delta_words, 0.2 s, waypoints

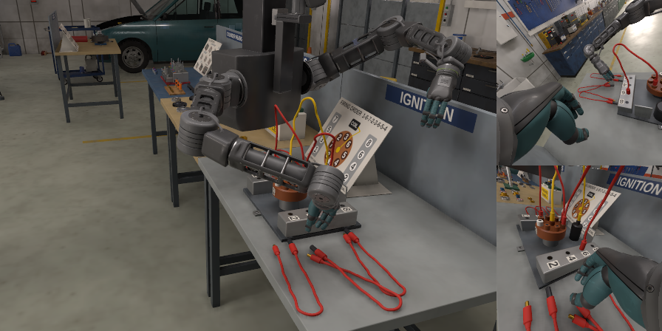R 189 607 1016, -24 96 16, 56 0 83, 26, tips 15 26 124, 21 67 125, 4 67 125, -12 68 121. L 539 360 1216, -12 99 6, 41 -1 91, 28, tips 15 -25 124, 21 -69 125, 4 -68 125, -13 -68 122. Base. Camera 1500, 1 39 92, 100 -2 0

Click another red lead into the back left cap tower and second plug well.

R right 3 down 6 near 9 open 1t501500500i500500500m500500500r500500500 L left 1 down 3 near 1t500500500i500500500m500499500r500500500 B500500500
